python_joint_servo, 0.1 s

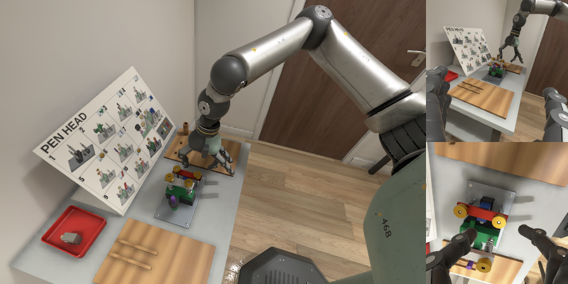R joints 116 40 -113 107 -70 13 -40, 545 -181 122, 11 10 -99, -95 -29 -14, 57, tips 0 -37 144, 23 103 129, 0 38 146, -23 103 129. L joints -21 59 37 112 -58 50 142, 445 314 225, 34 -94 -7, -94 -35 6, 126, tips 0 76 145, 23 -74 147, 0 -74 147, -23 -74 147. Torso joints 641. Base. Camera 435 167 642, 14 -65 -74, -96 -27 7
right.servo_j([2.022, 0.700, -1.966, 1.870, -1.230, 0.234, -0.706])
right.gripper.move(0.057)
right.move_thumb(0.000, -0.037, 0.144)
right.move_index(0.023, 0.103, 0.129)
right.move_middle(0.000, 0.038, 0.146)
right.move_ring(-0.023, 0.103, 0.129)
left.servo_j([-0.367, 1.035, 0.638, 1.960, -1.021, 0.872, 2.487])
left.gripper.move(0.126)
left.move_thumb(0.000, 0.076, 0.145)
left.move_index(0.023, -0.074, 0.147)
left.move_middle(0.000, -0.074, 0.147)
left.move_ring(-0.023, -0.074, 0.147)
torso.move(0.641)
base.move(0.000, 0.000, 0.000)

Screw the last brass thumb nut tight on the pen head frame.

right.servo_j([2.072, 0.895, -1.929, 1.994, -1.190, 0.203, -0.745])
right.gripper.move(0.060)
right.move_thumb(0.000, -0.039, 0.144)
right.move_middle(0.000, 0.038, 0.147)
